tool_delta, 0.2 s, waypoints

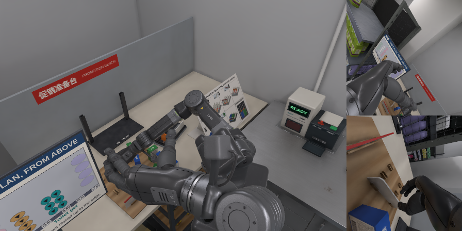R -332 1026 825, -44 81 39, -66 0 -75, 21, tips 15 29 125, 23 65 125, 6 65 125, -10 40 66, -22 39 60. L -78 331 309, -27 18 95, 95 -11 29, 96, tips 15 12 123, 21 -106 124, 4 -106 125, -13 -107 122, -28 -104 102. Base. Camera 1999, -4 65 76, 100 6 0

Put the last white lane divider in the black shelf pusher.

R508499521500500500500t500499500r500500499l500500500 L500500500500500500500t500500500m500500500 B500499500
